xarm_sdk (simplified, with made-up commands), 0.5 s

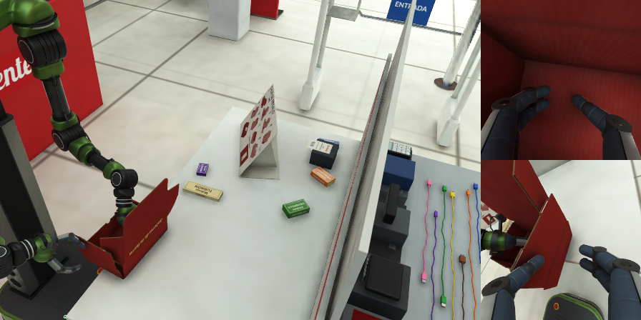R 429 -175 136, 63 48 -62, 30 -88 -37, 53, tips 0 -34 145, 12 36 146, -12 36 147. L 504 61 22, 39 6 -92, -3 -100 -8, 33, tips 0 26 145, 12 -24 146, -12 -25 147. Base. Camera 1170 -736 1261, -26 72 -65, 92 38 6
right.set_servo_cartesian([429.2, -175.4, 135.9, -149.0, -43.8, -3.8])
right.set_gripper_position(356)
right.move_thumb(0.0, -34.1, 145.0)
right.move_index(11.5, 35.6, 146.4)
right.move_middle(-11.5, 36.0, 146.7)
left.set_servo_cartesian([503.5, 60.7, 22.5, -175.0, -22.5, -3.5])
left.set_gripper_position(223)
left.move_thumb(0.0, 25.5, 145.4)
left.move_index(11.5, -24.3, 146.3)
left.move_middle(-11.5, -24.9, 146.7)
base.move(0.0, 0.0, 0.0)

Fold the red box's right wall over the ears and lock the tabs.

right.set_servo_cartesian([459.2, -105.8, 101.8, -155.6, -34.4, -4.0])
right.set_gripper_position(394)
right.move_thumb(0.0, -40.2, 145.5)
right.move_index(11.5, 36.4, 146.5)
right.move_middle(-11.5, 36.2, 146.7)
left.set_servo_cartesian([501.1, 60.8, 9.2, -175.4, -21.9, -3.6])
left.set_gripper_position(266)
left.move_thumb(0.0, 32.6, 147.1)
left.move_index(11.5, -24.9, 146.0)
left.move_middle(-11.5, -23.6, 147.5)
base.move(-0.1, 0.0, 0.0)
